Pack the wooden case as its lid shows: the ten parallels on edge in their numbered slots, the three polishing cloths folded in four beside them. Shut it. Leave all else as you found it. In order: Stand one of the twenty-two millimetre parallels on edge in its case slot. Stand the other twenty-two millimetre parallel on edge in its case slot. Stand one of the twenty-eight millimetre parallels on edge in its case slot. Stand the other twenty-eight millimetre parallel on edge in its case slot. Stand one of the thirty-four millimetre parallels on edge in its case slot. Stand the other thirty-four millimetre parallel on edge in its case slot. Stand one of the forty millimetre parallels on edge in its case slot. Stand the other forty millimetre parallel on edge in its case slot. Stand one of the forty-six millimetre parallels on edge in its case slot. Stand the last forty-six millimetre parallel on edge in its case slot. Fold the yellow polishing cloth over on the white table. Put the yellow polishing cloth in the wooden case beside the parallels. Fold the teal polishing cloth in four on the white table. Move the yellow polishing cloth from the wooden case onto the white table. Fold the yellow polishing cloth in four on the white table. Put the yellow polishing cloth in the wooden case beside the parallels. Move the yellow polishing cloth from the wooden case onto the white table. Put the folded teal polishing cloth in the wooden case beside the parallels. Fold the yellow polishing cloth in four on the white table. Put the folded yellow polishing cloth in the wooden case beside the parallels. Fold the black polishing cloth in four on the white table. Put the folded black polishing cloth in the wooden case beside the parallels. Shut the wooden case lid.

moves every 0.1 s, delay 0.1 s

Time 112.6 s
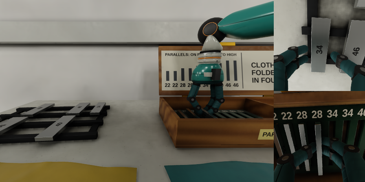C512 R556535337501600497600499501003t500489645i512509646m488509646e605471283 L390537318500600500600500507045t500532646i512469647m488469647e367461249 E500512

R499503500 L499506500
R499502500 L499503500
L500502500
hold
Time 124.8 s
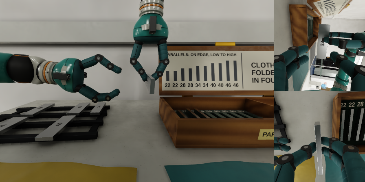C512 R512506331500600500600500500003t500488645i512509646m488509646e575458295 L486509326599517500517401501043t500530646i512470647m488470647e382493268 E500512

R526504503 L493501512499500517500
R526504503e521499494 L493501512499500516500
R526504503 L493501512500499516500t500501500
R526504503 L493501511500499517500m500499500e507470510
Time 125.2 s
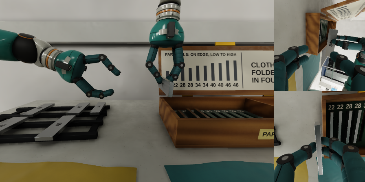C512 R523509332500600500600500500003t500488645i512509646m488509646e584459293 L483511331591541501541409502043t500531646i512470647m488470647e382480273 E500512

R526504504 L494501511499499517500
R526505503 L494501512499499517500
R527505503 L494502512499499517500i500499500
R526504504 L494501511500500517500
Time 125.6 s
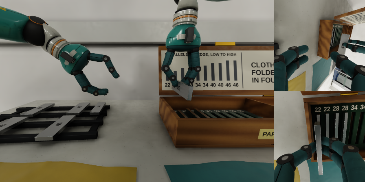C512 R535511334500600500600500500003t500488645i512509646m488509646e593460289 L479512336578563501563422503044t500531646i512470647m488470647e387469277 E500512

R526505503 L494501511500500516500
R526504503 L494502512499499516500
R526504503 L494502511499499517500
R526504504 L495501511499499517500
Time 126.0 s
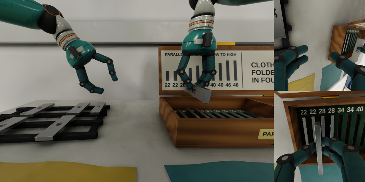C512 R547513335500600500600500500003t500488645i512509646m488509646e600462286 L476513342560580501580440504045t500531646i512469647m488470647e394461283 E500512

R525505503 L494502511500499516500t500501500
R525505503 L494503512500499516500
R523505503 L494503512499499517500
R519508503e510499492 L494504511499499516500
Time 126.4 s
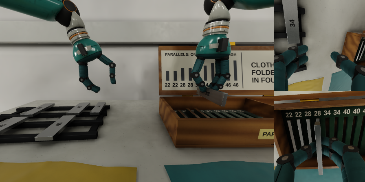C512 R558516336500600500600500500003t500488645i512509646m488509646e607463282 L473515347538592502592462505046t500532646i512469647m488469647e403456287 E500512

R514510502 L493506511500500515500
R508511501t500530482m500475486 L491511511500500514500
R504512500 L490515511499500512500
R502513500500500500500 L490518511499500511500
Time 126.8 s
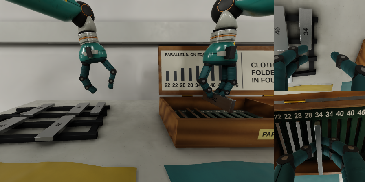C512 R563521337500600500600500500003t500488645i512509646m488509646e610464279 L469519352517599501598483506046t500532646i512469647m488469647e413453292 E500512

R501512500 L490519511500500510500
R500509500 L490518509500500508500
R500506500 L492515508500500507500
R500503500 L495509505500500505500
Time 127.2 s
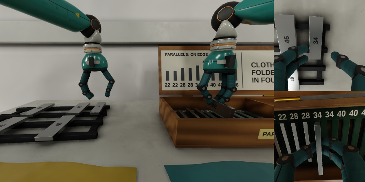C512 R564526337500600500600500500003t500488645i512509646m488509646e610466279 L464526357503600500600497506046t500532646i512469647m488469647e421457295 E500512

R500501500 L497505502
hold
hold
hold
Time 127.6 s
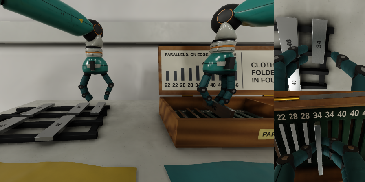C512 R564527337500600500600500500003t500488645i512509646m488509646e610467279 L463529358500600500600500506046t500532646i512469647m488469647e423458296 E500512

hold
hold
hold
R500498500
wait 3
R500499499
R500501499 L500501500
R500503500499500499500 L500504500
R499506500498500499500 L500506500
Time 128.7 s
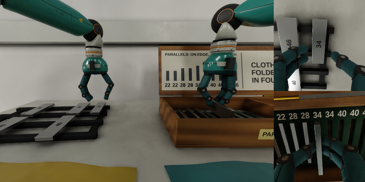C512 R564527337500600500600500500003t500488645i512509646m488509646e610467279 L463529358500600500600500506046t500532646i512469647m488469647e423458296 E500512

R499507500497500499500 L499509500500499500500
R500508499497501498500 L499510500
R500507499 L499511500
R500506499 L499510500e502502501
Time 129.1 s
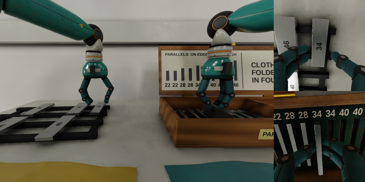C512 R564531337503600496600497499003t500488645i512509646m488509646e609468280 L463533358500600500600500507046t500532646i512469647m488469647e423460296 E500512

R500505500 L499510499
R500505500 L500508500
R500505500 L500509499
R500504500 L500507500
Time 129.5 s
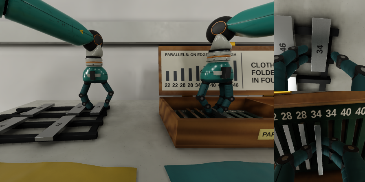C512 R564534336503600496600497499003t500488645i512509646m488509646e608470281 L462537358500600500600500507046t500532646i512469647m488469647e424462296 E500512

R499503500 L500506500
R500503500 L500504500
R500502500 L500503500
hold
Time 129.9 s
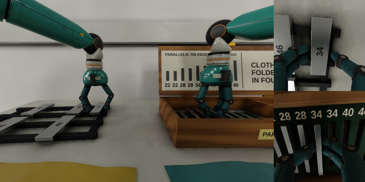C512 R564536337503600496600497499003t500488645i512509646m488509646e608471281 L463539358500600500600500507046t500532646i512469647m488469647e424463296 E500512

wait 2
Rt500516493i500487495m500486494 Lt500491500i500509500m500509500
Rt500501500i500499500m500499500 Lt500488500i500513500m500512500
Rt500499500i500501500m500501500 Lt500488500i500513500m500512500
Rt500498499i500503499m500503499 Lt500491500i500513500m500513500
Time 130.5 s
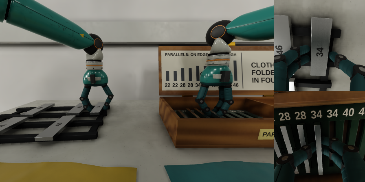C512 R564536337503600496600497499005t500487645i512509647m488510647e608471281 L463540358500600500600500507034t500526646i512475647m488475647e424463296 E500512

Rt500497499i500503499m500503499 Lt500488495i500509496m500509496
Lt500475488i500518491m500518492
Rt500498500i500502500m500502500 Lt500465481i500525487m500524488
Rt500500501i500503500m500503500
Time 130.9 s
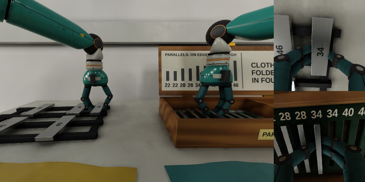C512 R564536337503600496600497499012t500484645i512512646m488513646e608471281 L463540358500600500600500507029t500524646i512479647m488478647e424463296 E500512

Lt500467483i500527489m500526489
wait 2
Rt500500499
hold
R500501499
Rt500499500 L500498500
R500501500
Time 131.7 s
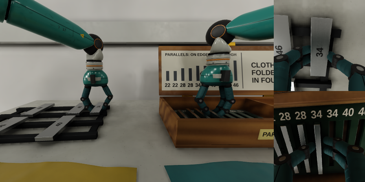C512 R564536336503600496600497499014t500484645i512515646m488515646e608471281 L463540358500600500600500507027t500523645i512478647m488478646e424463296 E500512

Rt500499501
hold
Rt500499501
R500500500t500498501 L500498500
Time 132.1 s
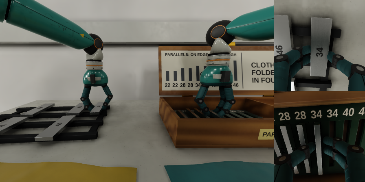C512 R564536336503600496600497499014t500484645i512515646m488515646e608471281 L463540358500600500600500507027t500522645i512478647m488478646e424463296 E500512

R500498500 L500497500
R500495500 L500492500
R500492499 L500487499
R499486499 L502483498500500499500
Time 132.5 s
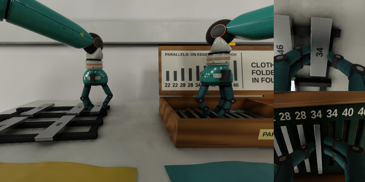C512 R564535337503600496600497499015t500483646i512515646m488515646e608471281 L462538358500600500600500507027t500522645i512478647m488478646e424463296 E500512

R499480498t500498499i500503500m500503500 L504480497500500497500
R498474497501499501500 L507478493501500493500
R496471496502499501500t500497499i500504500m500504500 L510478489501501489500
R492469495502500501500t500497500i500504500m500504500e501483498 L513477486501501485500
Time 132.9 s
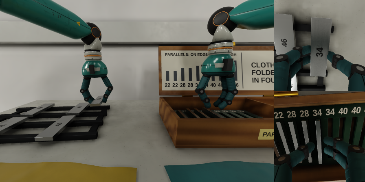C512 R563527336502600497600498500019t500481645i512517646m488517646e609467280 L464530356506600501600494507027t500522645i512478647m488478646e420458295 E500512

R488470495502500501500 L515477484501501483500
R481474496501500501500 L515479484501501483500
R474479496 L514481484501501482500
R469484497 L510486485501501482500
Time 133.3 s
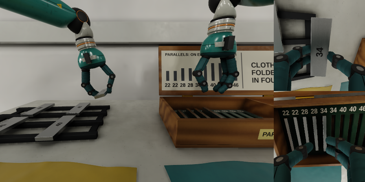C512 R558514334500600500600500500025t500479645i512521646m488521646e608461280 L471521349529596502595471505027t500522645i512478647m488478646e409456290 E500512

R466487497 L507490487501501482500
R464488497 L506494488500501482500
R464488497 L506495487500501482500
R464488497 L505495487501501482500e479513487
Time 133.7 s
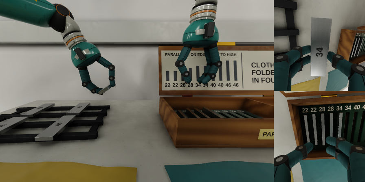C512 R543507333500600500600500500025t500479645i512521646m488521646e599459286 L476516343554584502584446504027t500522645i512478647m488478646e397460285 E500512

R464488497 L505495487501501482500e480514486
R465488497 L505496487501501482500e483518487
R464488497 L505496487501501482500e484520487
R465490498 L505497488500501482500e486521488
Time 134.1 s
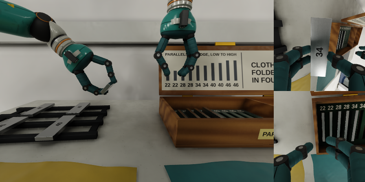C512 R527502332500600500600500500025t500479645i512521646m488521646e587456291 L479514337575567502567425502027t500522645i512478647m488478646e389467279 E500512

R467492498 L506498488500501482500
R470494498 L506495487501501482500
R473497498 L506496487501501483500
R477500499e481496502 L506497487501501482500
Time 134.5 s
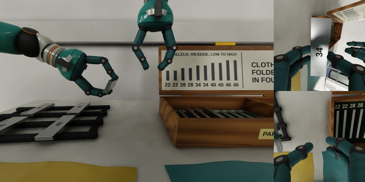C512 R512498332500600500600500499025t500479645i512521646m488521646e575454294 L482511332590544501544410501027t500522645i512478647m488478646e383477274 E500512

R482501500 L507497487500501482500
R487501500 L507497487500500482500
R493501500 L508497488501500483500t500469485i500528488m500527489
R497500500 L511498489501501486500
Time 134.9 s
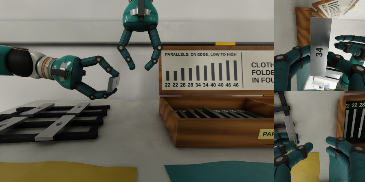C512 R504498331500600500600500499025t500479645i512521646m488521646e567453295 L485509326598519500519402501027t500522645i512478647m488478646e381490269 E500512

R499500500 L515498492500501490500
L521498495500500494500
L525499498500500497500
L524500499
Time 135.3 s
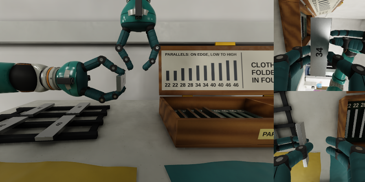C512 R503498332500600500600500499025t500479645i512521646m488521646e567453295 L491508323600503500503400500027t500522645i512478647m488478647e383500267 E500512

L520500500
L513500500
L506499500
hold
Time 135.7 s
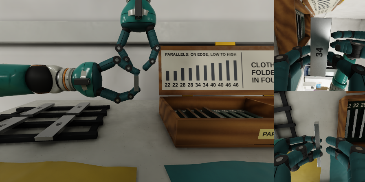C512 R503498332500600500600500499025t500479645i512521646m488521646e567453295 L500508322600502500502400500027t500522645i512478647m488478647e388502271 E500512

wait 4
L500500500
hold
hold
hold
R500501500
R500503500
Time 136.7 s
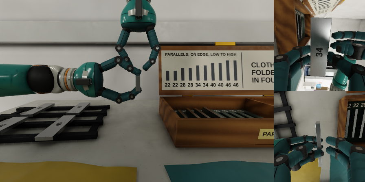C512 R503498332500600500600500499025t500479645i512521646m488521646e567453295 L500508322600502500502400500027t500522645i512478647m488478647e388502271 E500512

R500508499m500499500
R500511498t500501500i500498500m500498500
R500512499t500505499i500496499m500496499
R500511500t500501500i500498500m500499500
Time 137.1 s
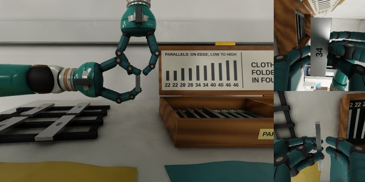C512 R503502331500600500600500500024t500479645i512520646m488520646e567455296 L500508322600502500502400500027t500522645i512478647m488478647e388502271 E500512

R500507500t500507498i500495499m500495499
R500503500t500498501i500501501m500500501
Rt500498501i500501501
hold
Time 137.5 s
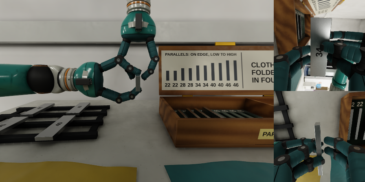C512 R503505331500600500600500500018t500482645i512518646m488517646e568456296 L500508322600502500502400500027t500522645i512478647m488478647e388502271 E500512

R500500499m500501500
hold
R500500500t500504500i500496500m500495500
Rt500505500i500495500
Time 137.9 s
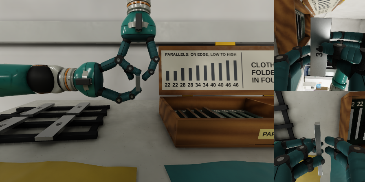C512 R503505331500600500600500499021t500480646i512519647m488519647e568457296 L500508322600502500502400500027t500522645i512478647m488478647e388502271 E500512

Rt500505500i500495500m500495500
Rt500505500i500494500m500494500
Rt500505500i500495500m500495500
Rt500503500i500494500m500495500
